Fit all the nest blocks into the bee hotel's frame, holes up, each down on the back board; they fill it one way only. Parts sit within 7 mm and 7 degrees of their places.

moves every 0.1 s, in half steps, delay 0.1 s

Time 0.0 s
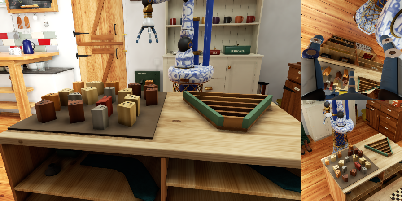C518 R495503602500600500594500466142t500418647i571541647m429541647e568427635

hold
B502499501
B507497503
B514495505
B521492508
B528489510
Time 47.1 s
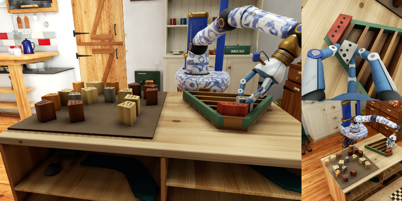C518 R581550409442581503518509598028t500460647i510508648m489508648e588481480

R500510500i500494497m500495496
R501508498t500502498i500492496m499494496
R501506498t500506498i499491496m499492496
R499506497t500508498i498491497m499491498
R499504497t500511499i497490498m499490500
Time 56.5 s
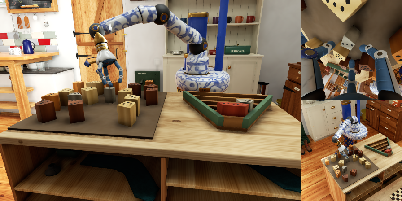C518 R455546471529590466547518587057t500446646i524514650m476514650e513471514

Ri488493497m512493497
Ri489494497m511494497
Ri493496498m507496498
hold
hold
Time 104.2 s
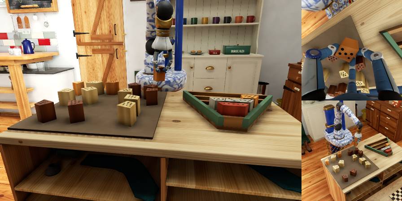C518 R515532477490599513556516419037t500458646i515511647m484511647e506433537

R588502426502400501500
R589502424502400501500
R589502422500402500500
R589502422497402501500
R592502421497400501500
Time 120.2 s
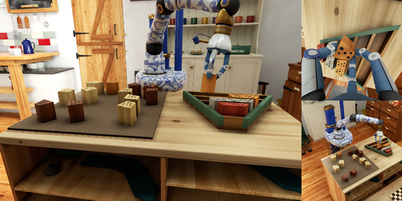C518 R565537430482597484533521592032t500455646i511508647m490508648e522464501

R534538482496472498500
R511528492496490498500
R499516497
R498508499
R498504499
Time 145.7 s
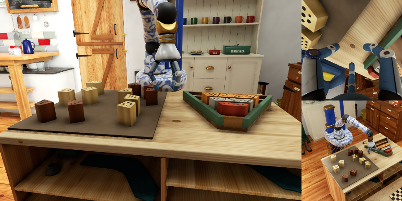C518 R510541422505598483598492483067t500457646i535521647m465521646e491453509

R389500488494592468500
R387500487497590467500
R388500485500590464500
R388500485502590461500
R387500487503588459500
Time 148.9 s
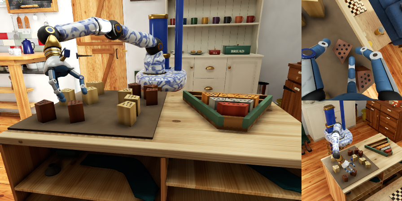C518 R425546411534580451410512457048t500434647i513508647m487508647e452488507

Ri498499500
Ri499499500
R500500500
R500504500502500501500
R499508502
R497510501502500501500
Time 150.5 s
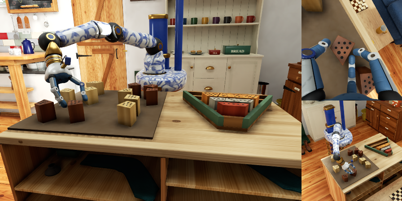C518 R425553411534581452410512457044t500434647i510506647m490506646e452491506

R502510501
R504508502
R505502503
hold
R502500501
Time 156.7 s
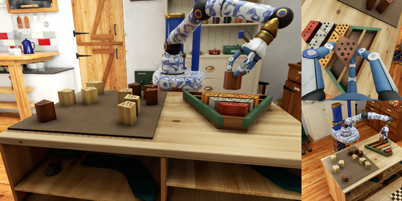C518 R589533438438579496519520596036t500449647i511508648m490508648e570468496

B501536500
B500530500
B500522500
B500513500
hold
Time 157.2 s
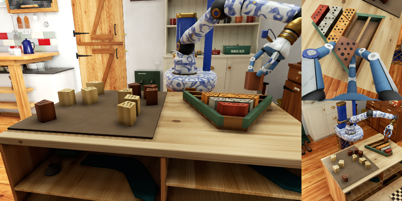C518 R603533436438579496519520596036t500449647i511508648m490508648e584468494

hold
hold
hold
hold
R499498497
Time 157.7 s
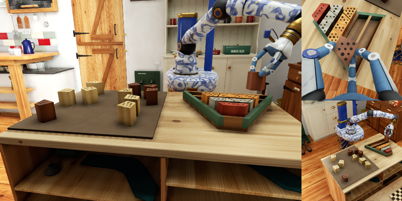C518 R603533436438579496519520596036t500449647i511508648m490508648e584468494

hold
R499504497
R498522499
R500538500
R500538500
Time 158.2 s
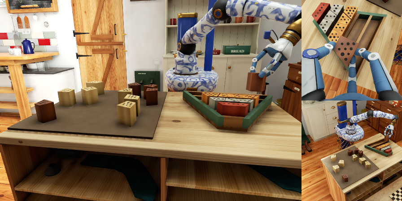C518 R603536435438579496519520596036t500449647i511508648m490508648e584470493

R500526500
R499514502
R500508500
R500504500
R500502500
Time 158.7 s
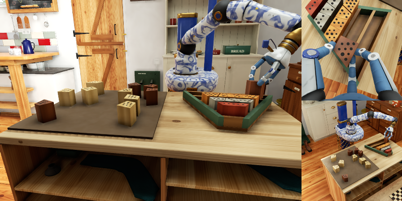C518 R603542435438579496519520596036t500449647i511508648m490508648e585471492

hold
hold
R499502502499502497500
R499506502500502496500
R499508502500502496500
R499510502
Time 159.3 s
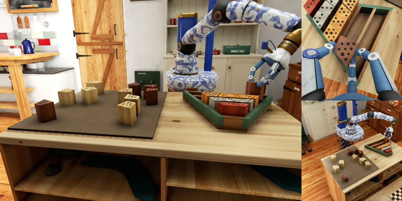C518 R603543435440580496520520596036t500449647i511508648m490508648e584471492

R499508502
R503506504
R504504505
R504504502503500499500
R500506500505500498500
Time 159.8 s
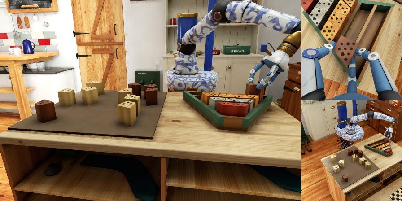C518 R603545436440580497521520596036t500449647i511508648m490508648e584472491

R497508496508500497500
R498508495508500497500
R498508495508500497500
R498508495508500497500
R498510495508500497500
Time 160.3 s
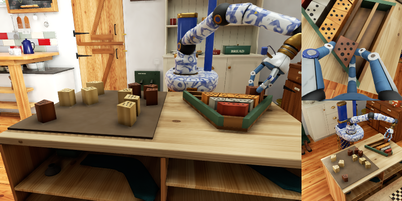C518 R603548435442582503521512597036t500449647i511508647m490508648e584476489

R498512495507500499500
R499510497
R500508500
R500508500
R501508498
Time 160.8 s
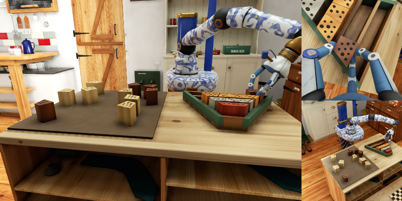C518 R603551434443582506521508597036t500449647i511508648m490508648e585479488

R501506498
R502504501
R502504501
hold
hold
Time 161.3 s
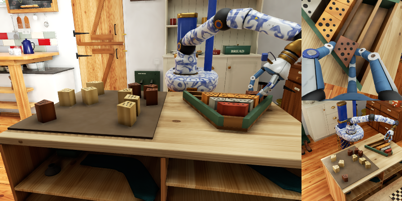C518 R603552434442582506521509597036t500449647i511508648m490508648e585480488

R500500500501500498500t500501499i503502500m497502500
Ri508504499m492504499
Rt500502498
Rt500504498i508503499m492503499
Rt500506498i509505499m490505500
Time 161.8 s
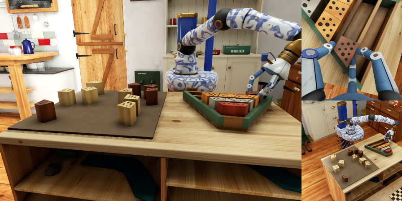C518 R603552434443582506522508597045t500448646i517511647m484512647e585480488

Rt500506499i512507501m488507501
Rt500507501i511507502m489507502
Rt500506502
Rt500506503i503502501m489507503
Rt500505503m486508503
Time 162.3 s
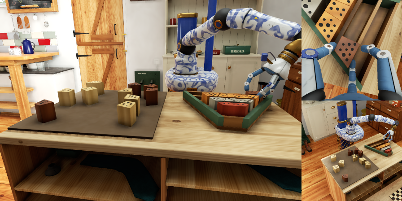C518 R603552434443582506522508597061t500450647i530519648m476517648e585480488

Rt500503502m483509502
Rt500502500m481509502
R501504503t500501497i510504498m484508501
Rt500500495m483509502
Rt500497494i509504499m482510502
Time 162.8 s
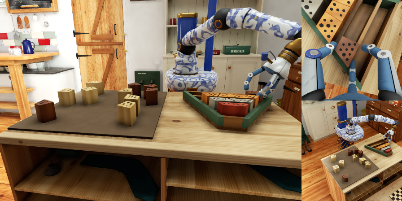C518 R603552434443582506522508597065t500450647i534520647m473519648e585480488

Rt500499495m482510502
Rt500499498
Rt500501502
Rt500501504m482510502
Rt500501504
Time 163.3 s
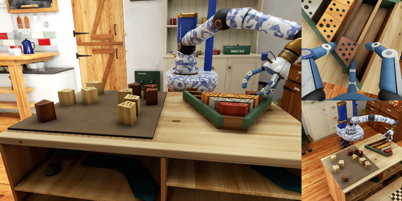C518 R603551434443582506522508597072t500448644i540523647m472519648e585480488

Rt500502505
Rt500503504
Rt500503503
Rt500503501
Rt500502497
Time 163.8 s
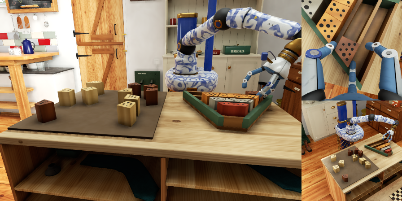C518 R603551434443582506522508597071t500450650i540523647m472520648e585480488

Rt500498495i507504500m484509501
Rt500493494m482510502
Rt500493494
Rt500497497m482510502
Rt500501501
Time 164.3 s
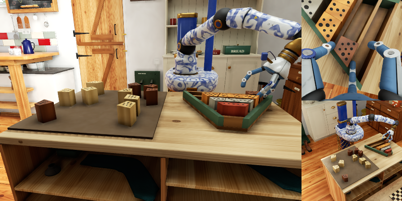C518 R603551434443582506522508597079t500445643i546527647m472520648e585480488

Rt500506505m482510501
Rt500506506
Rt500508505
Rt500507504
Rt500506501m482509501
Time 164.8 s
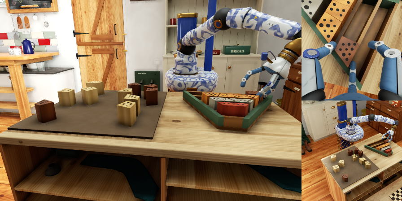C518 R603551434443582506522508597077t500450649i547527647m471521647e585480488

Rt500503498m481508501
Rt500499495m481507501
Rt500492494m480506501
R501504503t500493494m480506501
R498488504m480506501
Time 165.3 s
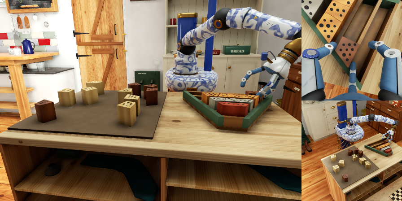C518 R603551434443582506522508597080t500447645i547527647m470521646e585479488

R491472504t500501501m480506501
R466472514496504498500t500504504m485509500
R436480528494506495500m498503500
R404490543494510490500t500503502m503501499
R382494554493512487500m505497499e390406543
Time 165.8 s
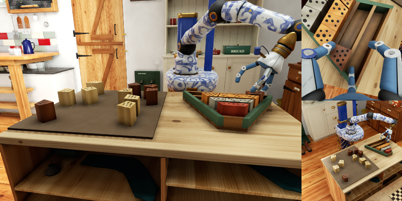C518 R590546440447584505526511596093t500449646i547527647m450530648e571464492

R370496561491514486500e391410559
R367498562491514486500e404418570
R365498561493514487500e417428579
R365496561493516487500
R365496561494516486500
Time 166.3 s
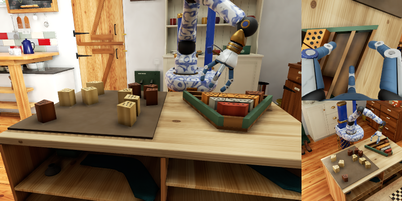C518 R558546455457590503537515592091t500449646i547527647m452527647e547442512

R366498559494514486500
R365498561495514488500
R368498560495516488500
R374498557495514488500
R386498552495512488500
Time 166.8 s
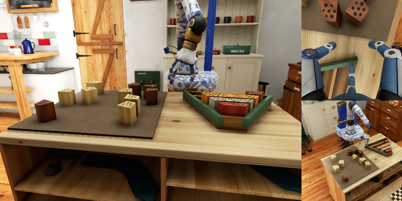C518 R522546471469595502552515584091t500449646i547527647m452527647e537433533

R412498540497510492500
R442498526497508496500
R470500514498504499500
R491500504
hold
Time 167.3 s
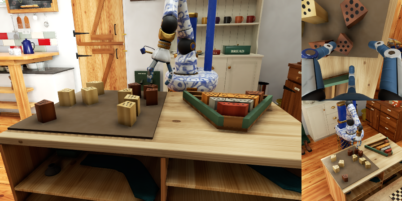C518 R505546479475597501558514580091t500449646i547527647m452527647e535432539

hold
R500500500
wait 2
Rt500489501i492495500m509495500
Rt500486500i487492501m513492501
Rt500487500i491495503m509495503
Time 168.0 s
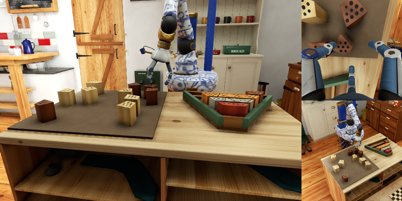C518 R505546479475597501558514580089t500444647i544525647m456525647e535432538

Ri492495503m508495503
Ri491495502m509495502
Ri488493500m512493500
Ri487493499m513493499
Ri487493498m513493498
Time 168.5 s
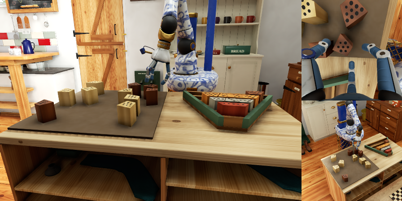C518 R505546479475597502558514580072t500435647i529517650m471517650e535432538

Ri487493498m513493498
Ri488493497m512493497
Ri492495498m508495498
hold
hold
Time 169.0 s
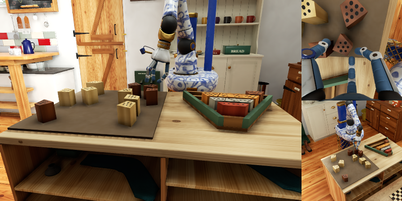C518 R505546479475597502558514580047t500435647i512507647m487507647e535432538

R498504499
R496512500
R497522501
R500530500
R499530497
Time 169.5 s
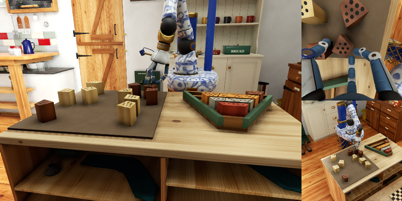C518 R504550479475597502558514580046t500435647i512507647m488507647e532434536

R497522496
R497512496
R496504495
hold
hold
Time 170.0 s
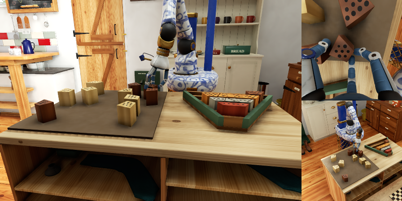C518 R503554478475597502558514580046t500435647i512507647m488507647e530435533

hold
Rt500517500
hold
hold
Rt500510499
Rt500514499i500498500m501498500
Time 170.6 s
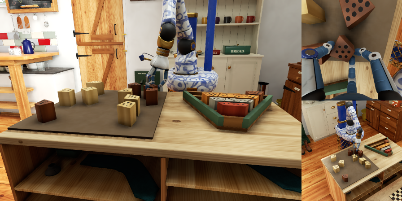C518 R503554478475597501558514580039t500447647i512508647m488508647e530435533

Rt500517498i500496500m501496500
Rt500520497i500494499m501494499
Rt500521497i499491498m501491498
Rt500521497i499488497m501488497
hold
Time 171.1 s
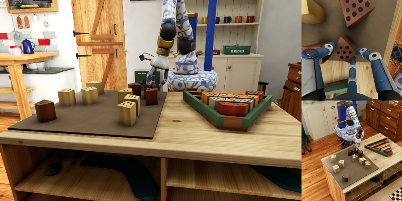C518 R503553478475597501558514580037t500450646i512510648m488510648e530435533

hold
R514482494500498500500
R534456486500496500500
R565422470500492500500
R592404457500488500500
R616420445497486501500
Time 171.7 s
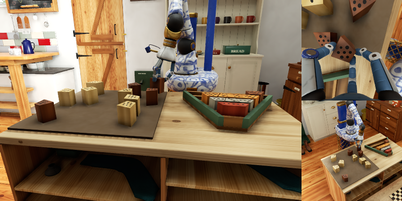C518 R516539472474597500553515584037t500451646i512510648m488510648e539431538

R628448440497484501500
R634476436498482499500
R635492439498482499500
R635500439498482499500
R635500439497482501500
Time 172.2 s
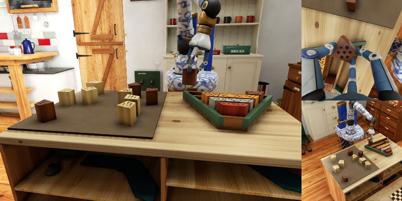C518 R556532454474596493537517591037t500451646i512510648m488510648e544434528

R633504438496484500500
R629508441496484498500e528544420
R613524450496486498500
R591540459496488498500
R558538474496492498500
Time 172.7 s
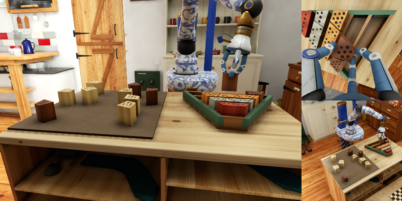C518 R584537441475596489526518595037t500451646i512510648m488510648e553446507

R530528486
R510516494498498499500
R503510499
R500504500498498499500
hold
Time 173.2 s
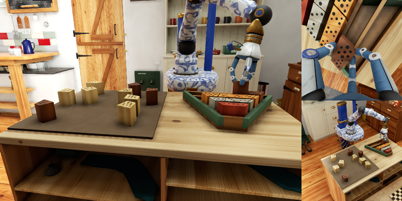C518 R588542439475596487524519595037t500451646i512510648m488510648e555449503

hold
hold
R501498498507502499500
R505498498512504499500
R505502498510502498500
R503504499
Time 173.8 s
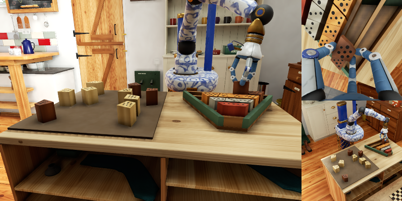C518 R589542439476597492526514596037t500451646i512510648m488510648e555451501

R500508500
R499510502
R500508504
R502504505
R503504504
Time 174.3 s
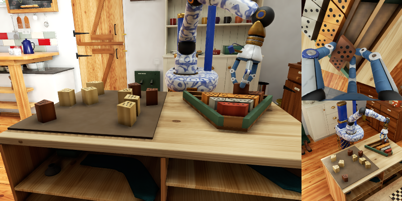C518 R589544439476597493526513596037t500451646i512510648m488510648e555452501

R501504498503500499500
R500506496505500498500
R499508493508500497500
R499508493510500498500
R499508493508500497500
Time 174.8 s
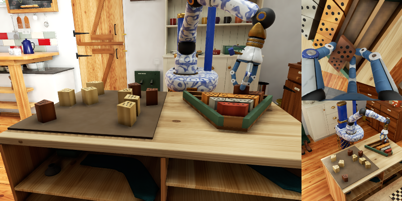C518 R589546438477597499526507596037t500451646i512510648m488510648e555455497

R498508495507500499500
R498510495505500498500
R500510496505500498500
R499510497
R501510498
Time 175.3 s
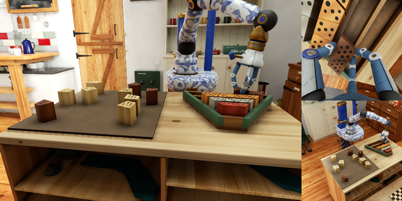C518 R589548437479598505526501597037t500451646i512510648m488510648e555459494

R500508500
R500508500
R500506500
R500506500
hold
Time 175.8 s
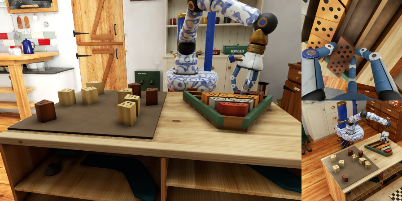C518 R589551437479598504526501597037t500451646i512510648m488510648e555460494

hold
hold
Rt500501500i509505500m491505500
Ri507504499m492504499
Ri508504499m492504499
Rt500503500i508503498m492503498
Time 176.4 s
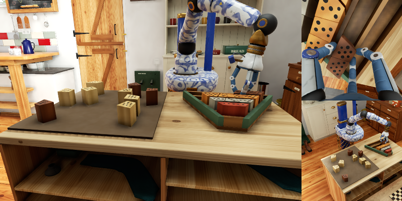C518 R589551437479598504526501597046t500451647i518513647m483513647e555460494

Ri511505500m490505499
Rt500503500i513507501m487507501
Ri509506502m491506502
hold
Rm499501501
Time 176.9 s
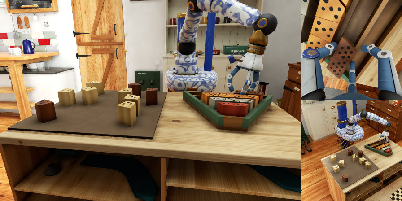C518 R589551437479598504526502597066t500452647i531520647m469520647e555460494

hold
Rt500502500
Rt500501500
R500496500
R496480503
R488464505500502500500
R465464516498508499500
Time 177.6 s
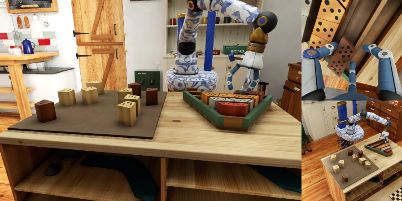C518 R588547438479598504526502596066t500452647i532521648m469521648e554457495

R438474529496514500500t500499500m499500500
R407486542496522500500t500499500i501499499m498499499
R383494552496526498500i502499499
R371498559496530498500m498499499
R368500560496530498500
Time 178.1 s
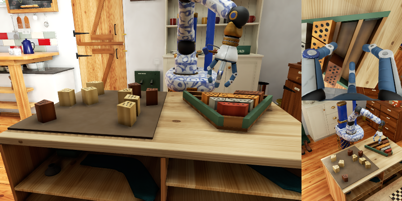C518 R562544449481598504546506589068t500451647i533520647m467520647e542444511

R366500559496530498500
R366498559496530498500m499500500
R368498560498530499500
R368500560498530499500
R367500558496530500500
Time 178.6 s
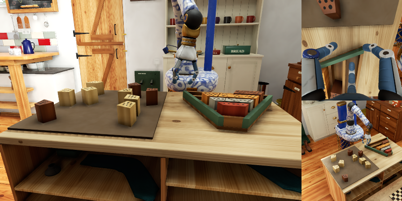C518 R526544466485599505569507572068t500451647i534520647m466520647e534435530

R366498559496530500500e473492544
R369498558498530499500
R371500558498530499500
R391500550497526501500
R415500539497520501500
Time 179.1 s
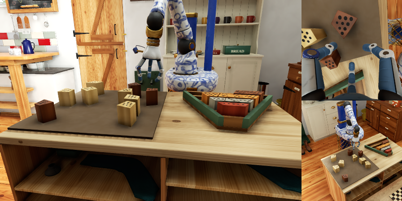C518 R492544482488599505586508550068t500451647i534520647m466520647e526434540

R447504524499512502500
R474508511
R492508503502502501500
R497506501
R500504500
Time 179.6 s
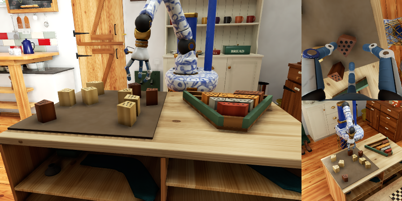C518 R484545485488599506589508545068t500451647i534520647m466520647e523436540

hold
hold
hold
Rt500485500i491495502m509495502
hold
Ri491494501m509494501
